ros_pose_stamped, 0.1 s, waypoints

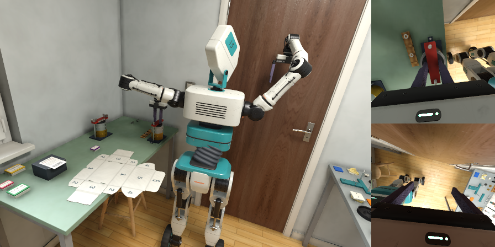R 330 -386 1357, 0 0 -100, 0 -100 0, 128. L 258 434 948, 0 -1 -100, -9 -100 1, 34. Base. Camera -1157 -126 1566, 90 21 -38, 26 -96 9
right_pose: {position: {x: 0.3303, y: -0.3857, z: 1.3574}, orientation: {x: -1.000, y: 0.001, z: 0.000, w: 0.000}}
right_gripper: {position: 0.1280}
left_pose: {position: {x: 0.2577, y: 0.4335, z: 0.9481}, orientation: {x: 0.999, y: -0.046, z: 0.001, w: 0.003}}
left_gripper: {position: 0.0338}
base: {forward: 0.0000, left: 0.0000, turn_left: 0.000}

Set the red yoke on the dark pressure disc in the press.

right_pose: {position: {x: 0.3302, y: -0.3857, z: 1.3571}, orientation: {x: -1.000, y: 0.001, z: 0.000, w: 0.000}}
left_pose: {position: {x: 0.2578, y: 0.4337, z: 0.9458}, orientation: {x: 0.999, y: -0.049, z: -0.001, w: 0.001}}
left_gripper: {position: 0.0258}
base: {forward: 0.0001, left: 0.0000, turn_left: 0.000}
